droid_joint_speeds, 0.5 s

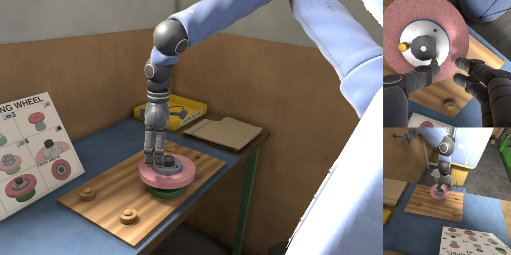R joints 127 26 -123 120 -58 24 52, 634 -68 150, -5 6 -100, -62 78 8, 23, tips 0 -24 177, 15 23 178, -15 22 178. Torso joints 641. Base. Camera 55 511 632, 56 -71 -42, -76 -64 7

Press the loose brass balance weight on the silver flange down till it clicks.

[-0.03, 0.00, -0.01, 0.00, 0.01, -0.03, 0.00, 0.84, 0.000, -0.002, 0.001, 0.000, 0.000, 0.000, 0.000, 0.000, 0.000, 0.000, 0.000, 0.000, 0.000]
